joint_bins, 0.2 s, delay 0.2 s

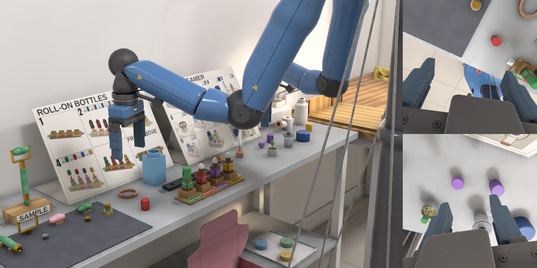R joints 31 3 97 1 -101 -43, 403 -407 99, 0 1 -100, 22 -98 -1, 54. L joints 12 18 97 0 -115 -12, 522 309 207, 0 0 -100, 0 -100 0, 94. Torso joints 818. Base. Camera -252 1427 681, 43 -85 -31, -90 -45 -1

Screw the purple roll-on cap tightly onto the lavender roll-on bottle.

132 132 113 127 138 113 146 128 128 128 128 128 128 255 128 128 128 128
